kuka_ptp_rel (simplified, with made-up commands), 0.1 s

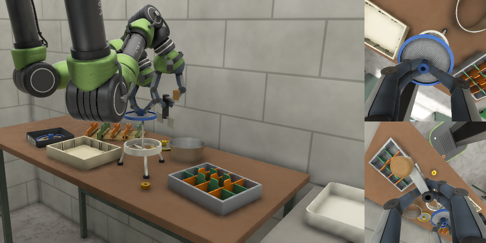R joints -41 7 117 -37 -104 -127, 433 9 300, -2 2 -100, -89 46 3, 6, tips 0 -11 145, 12 13 145, -12 12 145. L joints 7 0 113 27 -92 131, 477 238 229, -9 9 -99, 67 -73 -12, 10, tips 0 13 143, 12 -15 146, -12 -13 145. Torso joints 834. Base. Camera -125 -812 497, 58 77 -25, 80 -59 3

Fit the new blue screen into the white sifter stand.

R: GRIP(0.0)
L: PTP_REL {A1 -0.04, A2 0.02, A3 -0.50, A4 -0.02, A5 0.44, A6 -0.18}
L: GRIP(0.0)
